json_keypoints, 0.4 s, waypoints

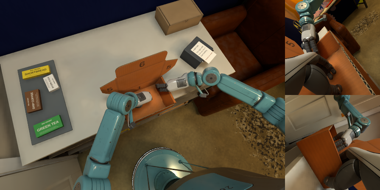R 527 -128 785, 47 25 -85, 2 96 29, 18, tips 16 33 124, 22 66 125, 4 66 126. L 493 0 769, 7 2 -100, -13 99 1, 29, tips 15 -26 124, 21 -74 126, 4 -67 126. Base. Camera 345 125 1454, 25 -20 -95, -43 -90 8
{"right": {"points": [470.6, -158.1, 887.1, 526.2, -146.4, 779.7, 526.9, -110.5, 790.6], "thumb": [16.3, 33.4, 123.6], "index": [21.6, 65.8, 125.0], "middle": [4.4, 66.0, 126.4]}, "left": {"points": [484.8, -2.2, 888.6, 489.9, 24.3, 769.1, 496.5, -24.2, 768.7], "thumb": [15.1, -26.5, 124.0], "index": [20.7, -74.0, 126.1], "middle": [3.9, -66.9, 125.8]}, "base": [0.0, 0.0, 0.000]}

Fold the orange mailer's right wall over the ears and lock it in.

{"right": {"points": [471.6, -160.0, 894.3, 528.1, -140.2, 789.7, 528.6, -118.4, 796.6], "thumb": [18.5, 58.6, 113.6], "index": [20.6, 51.6, 120.9], "middle": [4.2, 51.9, 121.4]}, "left": {"points": [483.2, 0.7, 871.3, 487.6, 29.3, 753.1, 492.9, -10.8, 750.6], "thumb": [15.0, -26.5, 124.0], "index": [21.3, -56.4, 123.1], "middle": [3.9, -67.0, 125.8]}, "base": [0.1, 0.2, 0.001]}
